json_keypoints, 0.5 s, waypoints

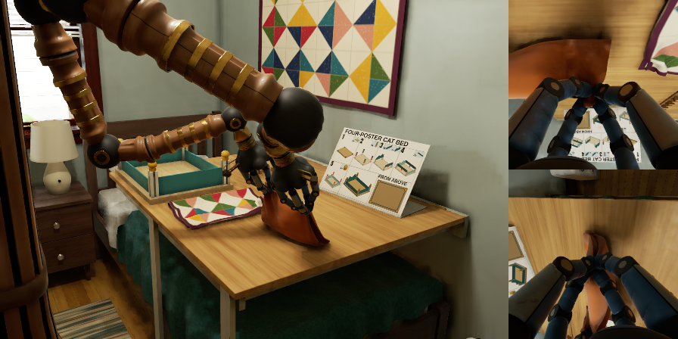R 712 -151 156, 48 0 -88, -62 70 -34, 2, tips 0 -5 179, 10 3 180, -5 16 178, -13 -4 175. L 712 58 157, 48 0 -88, -62 70 -34, 10, tips 0 12 179, 16 0 176, 3 -18 177, -12 -3 179. Base. Camera -83 -1116 645, 51 81 -29, 85 -53 2
{"right": {"points": [654.6, -150.5, 261.4, 719.1, -158.8, 160.0, 705.5, -143.3, 152.4], "thumb": [0.0, -5.4, 178.6], "index": [9.8, 3.3, 180.1], "middle": [-4.6, 16.1, 177.6], "ring": [-13.0, -4.1, 175.3]}, "left": {"points": [654.6, 58.5, 262.4, 702.8, 69.0, 152.0, 721.7, 47.7, 162.3], "thumb": [0.0, 11.9, 179.1], "index": [15.8, -0.1, 176.1], "middle": [2.6, -18.1, 177.4], "ring": [-12.1, -3.0, 179.0]}, "base": [0.0, 0.0, 0.000]}

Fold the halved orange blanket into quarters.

{"right": {"points": [635.4, -150.0, 250.3, 702.9, -157.4, 150.8, 690.8, -143.3, 143.5], "thumb": [0.0, 18.9, 161.1], "index": [-29.2, 0.1, 150.3], "middle": [-0.5, -18.2, 153.4], "ring": [14.6, -0.2, 155.9]}, "left": {"points": [635.6, 59.1, 250.8, 690.8, 66.0, 144.0, 702.9, 51.9, 151.2], "thumb": [0.0, -14.8, 160.8], "index": [-15.4, -0.4, 154.9], "middle": [0.4, 14.9, 154.4], "ring": [22.7, 0.0, 151.4]}, "base": [-0.1, 0.0, 0.000]}
